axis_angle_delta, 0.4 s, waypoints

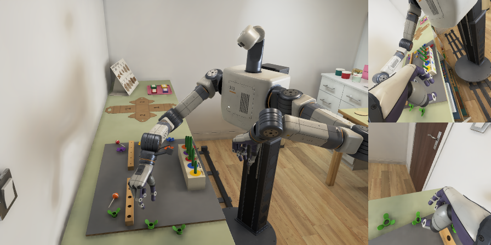R 704 87 126, -4 29 -96, 95 29 5, 25, tips 15 19 124, 15 74 125, 7 44 74, -10 40 66, -21 39 59. L 389 268 276, 1 -1 -100, 25 97 -1, 23, tips 15 -28 125, 24 -66 125, 6 -66 125, -10 -40 66, -21 -39 59. Base. Camera 1101 789 806, -57 -71 -41, -78 62 1

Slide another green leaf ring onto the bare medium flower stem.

right position: 0.1 0.0 -7.7; rotation: 0.29 -0.88 -0.37 0.3; gripper: 2.5; thumb: 0.0 0.0 0.0; index: 0.0 0.0 0.0; middle: 0.0 0.0 0.0; ring: 0.0 0.0 0.0; little: 0.0 0.0 0.0
left position: 0.0 0.0 0.0; gripper: 2.3; thumb: 0.0 0.0 0.0; middle: 0.0 0.0 0.0; ring: 0.0 0.0 0.0; little: 0.0 0.0 0.0
